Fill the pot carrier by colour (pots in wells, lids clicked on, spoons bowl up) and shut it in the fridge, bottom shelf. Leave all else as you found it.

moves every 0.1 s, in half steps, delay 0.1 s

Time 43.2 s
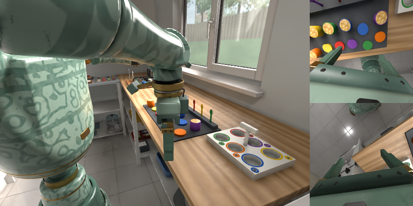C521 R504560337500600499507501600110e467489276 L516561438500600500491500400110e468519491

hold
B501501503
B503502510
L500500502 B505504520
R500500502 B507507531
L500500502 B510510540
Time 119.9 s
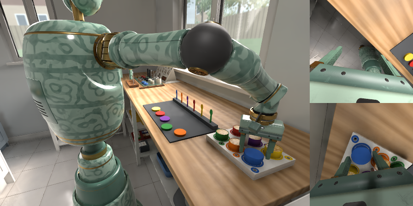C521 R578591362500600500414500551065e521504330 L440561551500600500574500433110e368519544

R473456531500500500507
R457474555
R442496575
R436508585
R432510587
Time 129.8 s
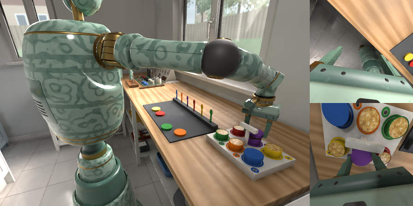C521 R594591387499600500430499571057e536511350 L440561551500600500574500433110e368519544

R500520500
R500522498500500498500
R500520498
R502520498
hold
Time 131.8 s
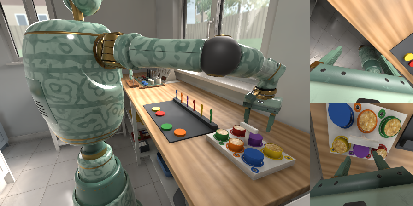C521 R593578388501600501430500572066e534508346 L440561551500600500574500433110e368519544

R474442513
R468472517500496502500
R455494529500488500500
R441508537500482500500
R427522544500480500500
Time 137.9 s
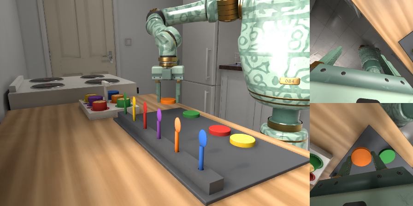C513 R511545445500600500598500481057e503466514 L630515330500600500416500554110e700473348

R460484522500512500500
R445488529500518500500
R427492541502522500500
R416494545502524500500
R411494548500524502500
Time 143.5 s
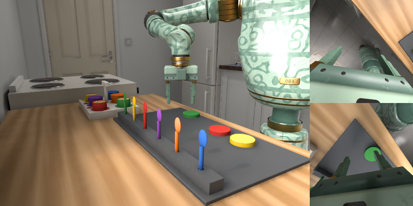C513 R524547435500600500600500495072e500470502 L630515330500600500416500554110e700473348

R535506481498490498500
R517504493
R504500499500498500500
hold
hold
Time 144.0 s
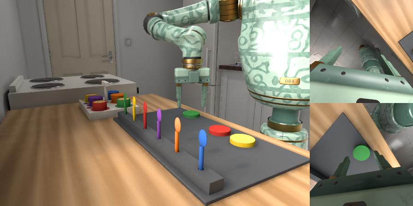C513 R531549431500600500600500502072e500474494 L630515330500600500416500554110e700473348

R500500500
hold
hold
R500502500
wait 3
R502510500
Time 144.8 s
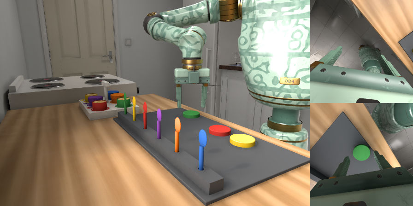C513 R531549431500600500600500502072e500474494 L630515330500600500416500554110e700473348

R502520500
R500528500
R500530500
R500524500
R500516500
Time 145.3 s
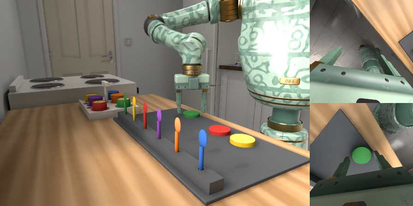C513 R531555431500600500600500502072e500477493 L630515330500600500416500554110e700473348

hold
hold
R502500500500500500460
R502500500500500500460
R502500502500500500460
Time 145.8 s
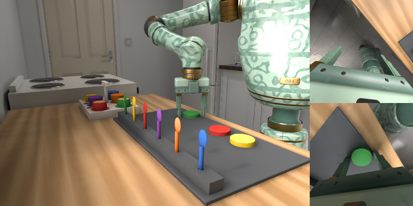C513 R531557431500600500600500502056e500478492 L630515330500600500416500554110e700473348

R500500502500500500490
R500500502500500500490
R500500500500500500490
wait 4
R500486500
R496470501
R480454509
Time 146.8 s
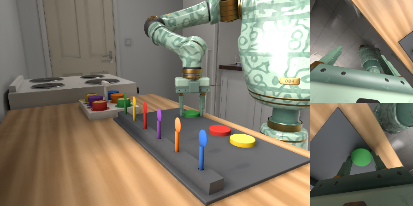C513 R531555431500600500600500502056e500476493 L630515330500600500416500554110e700473348

R461448516
R433462526
R411480534500500500500
R403488539
R401488539
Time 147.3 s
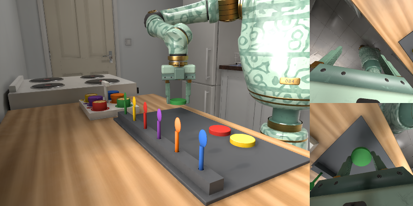C513 R514546437500600500600500502056e501468507 L630515330500600500416500554110e700473348

R401488539498498502500
R398488540
R400488541
R403488539
R405490537
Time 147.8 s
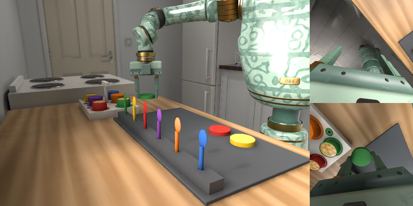C513 R487543447501600499600499503056e503465515 L630515330500600500416500554110e700473348

R413490535
R435492526
R459496516
R483498507
hold
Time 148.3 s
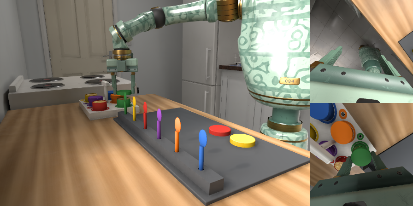C513 R470541453501600499600499503056e503465515 L630515330500600500416500554110e700473348

hold
R502498500500498500500
hold
R500500500
R500502500
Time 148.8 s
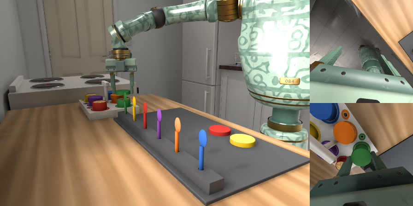C513 R470541454500600500600500504056e503464515 L630515330500600500416500554110e700473348

R502510500
R504518501
R502522500
R500522498
R500524500
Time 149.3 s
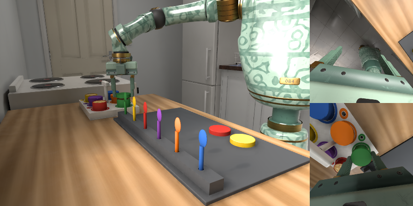C513 R470545453500600500600500503056e503466514 L630515330500600500416500554110e700473348

R502522500
R500520500
R500524500
R500524502500500500500
hold
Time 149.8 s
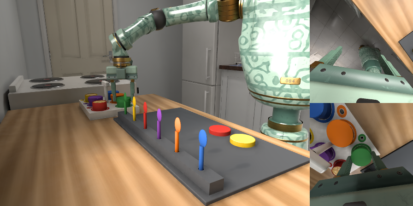C513 R470548453500600499600500503056e503467513 L631515330500600500416500554110e700473348

hold
hold
R502516500
R502512500
R502506500
R502502500500500500510
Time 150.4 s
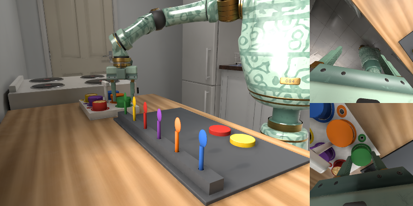C513 R470548453500600500600500503056e503467513 L630515330500600500416500554110e700473348

R502500500500500500509
hold
hold
R500496502
R500486502
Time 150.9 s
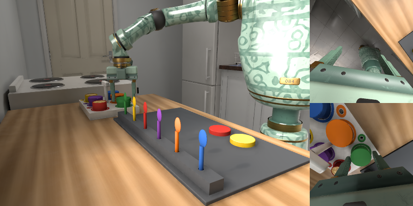C513 R470548453500600500600500504065e503466513 L630515330500600500416500554110e700473348

R502472498
R514458488
R528454476500500500507
R549474459
R566496444e490500474
